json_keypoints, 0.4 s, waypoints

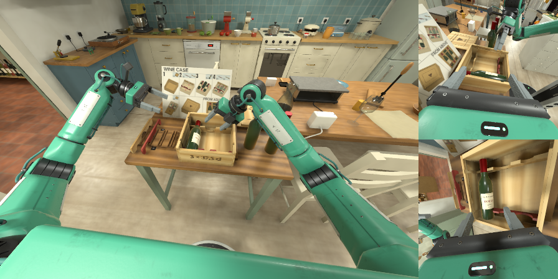R 604 40 174, 12 59 -80, 10 -81 -58, 71. L 636 275 240, 4 -91 -40, -100 -5 1, 100. Base. Head 7 46. Camera 136 12 565, 69 8 -72, 11 -99 0
{"right": {"points": [589.6, -31.5, 269.2, 599.5, 76.5, 200.3, 608.7, 2.9, 147.0]}, "left": {"points": [631.3, 384.7, 288.5, 576.2, 272.0, 240.7, 696.1, 277.9, 239.6]}, "base": [0.0, 0.0, 0.000], "head": [0.114, 0.804]}

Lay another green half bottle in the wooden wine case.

{"right": {"points": [516.5, -173.7, 278.7, 549.9, -64.4, 219.6, 580.3, -138.4, 172.6]}, "left": {"points": [631.2, 383.9, 288.9, 576.1, 271.3, 241.1, 696.0, 277.2, 239.8]}, "base": [0.0, -0.1, 0.000]}
